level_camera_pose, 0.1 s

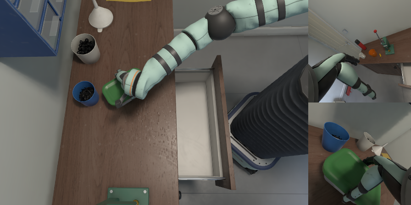R -136 722 303, -3 100 -4, -56 2 83, 81, tips 14 -13 102, 17 93 101, 3 93 105. L 290 279 -50, 0 100 0, 71 0 70, 81, tips 13 10 103, 18 -89 104, 3 -90 105. Camera 1590, -3 95 31, 100 4 0
R466681326497600496444502583081t500500500i500500500m500500500 L572570237500600500571500570081t500500500i500500500m500500500

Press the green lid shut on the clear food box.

R466682326497600496444502583078t498532502i499466504m501470500
